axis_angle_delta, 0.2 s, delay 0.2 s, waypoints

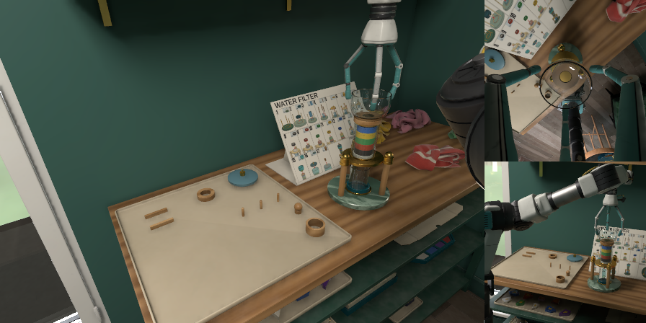R 85 -714 315, 0 0 -100, -85 52 0, 115, tips 0 -64 199, 55 32 200, -56 33 200. Base. Camera 225 164 575, 23 -85 -47, -97 -23 -6

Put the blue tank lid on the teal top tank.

position: 0.1 0.2 3.4; rotation: -0.62 -0.58 -0.53 0.2; gripper: 10.7; thumb: 0.0 0.6 0.0; index: -0.5 -0.3 0.0; middle: 0.6 -0.4 0.0
base: 0.0 0.1 0.0
